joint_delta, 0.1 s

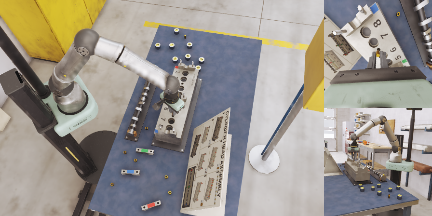R joints 43 31 -4 97 3 52 -59, 413 -386 152, 0 0 -100, -19 98 -1, 11. Torso joints 574. Base. Camera 64 -971 1347, 23 46 -86, 83 -55 -7

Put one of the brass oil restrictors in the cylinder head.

R500501500502500497500489 B500500500
